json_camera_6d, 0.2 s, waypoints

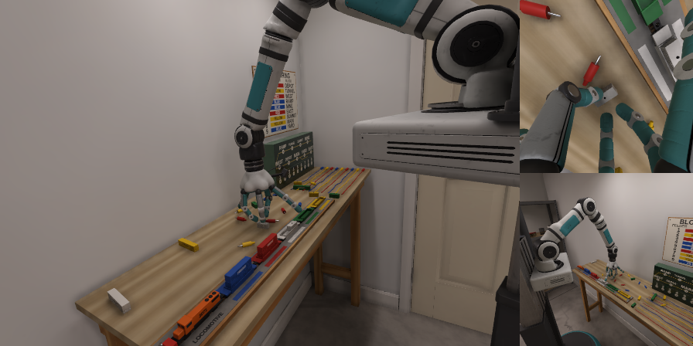R 7 134 829, 15 97 20, -54 25 -81, 26, tips 0 -21 147, 112 -36 129, 13 17 147, -12 17 146, -111 -36 130. Base. Camera 370, -9 -97 -24
{"arm": {"position": [0.007, 0.134, 0.829], "rotation": [0.829, -0.014, -0.559, -0.539, 0.247, -0.805], "gripper": 0.026, "thumb": [0.000, -0.021, 0.147], "index": [0.112, -0.036, 0.129], "middle": [0.013, 0.017, 0.147], "ring": [-0.012, 0.017, 0.146], "little": [-0.111, -0.036, 0.130]}, "base": [0.000, 0.000, 0.000]}

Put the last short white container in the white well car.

{"arm": {"position": [0.009, 0.144, 0.831], "rotation": [0.827, -0.013, -0.562, -0.541, 0.247, -0.804], "gripper": 0.026, "thumb": [0.000, -0.021, 0.147], "index": [0.112, -0.036, 0.129], "middle": [0.013, 0.017, 0.147], "ring": [-0.012, 0.017, 0.146], "little": [-0.114, -0.037, 0.128]}, "base": [0.000, 0.000, 0.000]}
